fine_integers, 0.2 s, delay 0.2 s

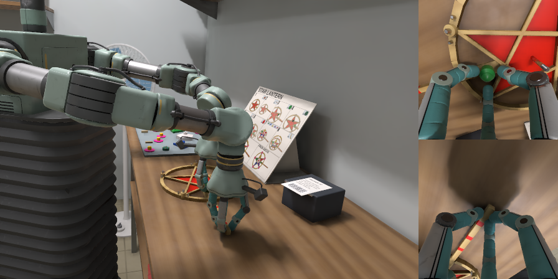R 628 -175 15, 0 0 -100, -89 -46 0, 7, tips 0 -16 146, 6 7 143, -6 6 143. L 553 12 30, 0 0 -100, -59 81 0, 33, tips 0 24 146, 21 -12 147, -21 -12 147. Base. Camera 698 -838 418, -17 94 -28, 98 19 6
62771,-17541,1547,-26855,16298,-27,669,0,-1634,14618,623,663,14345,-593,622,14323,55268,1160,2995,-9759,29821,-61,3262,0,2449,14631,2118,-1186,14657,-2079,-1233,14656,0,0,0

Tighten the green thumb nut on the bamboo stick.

62759,-17557,1555,-26875,16285,-12,0,0,-428,14031,-2,-303,13806,207,-102,13699,55200,1118,2860,-9905,29780,-44,2504,0,2049,14632,1718,-986,14657,-1729,-983,14656,-11,21,4
